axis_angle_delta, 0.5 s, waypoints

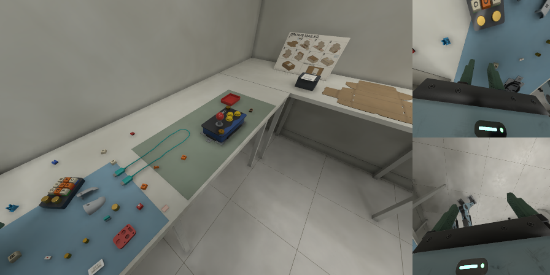R 329 -499 210, 1 1 -100, -30 -95 -1, 110. L 332 500 84, 0 0 -100, -50 -86 0, 30. Base. Head 0 43. Camera 216 -1 460, 73 0 -68, 0 -100 0

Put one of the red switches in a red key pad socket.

right position: -0.1 0.1 0.1; rotation: -0.99 -0.10 -0.04 0.1
left position: -0.1 0.0 0.0; rotation: -0.34 -0.94 0.03 0.2
base: 3.1 -2.8 -4.5
head: 0.1 -0.1
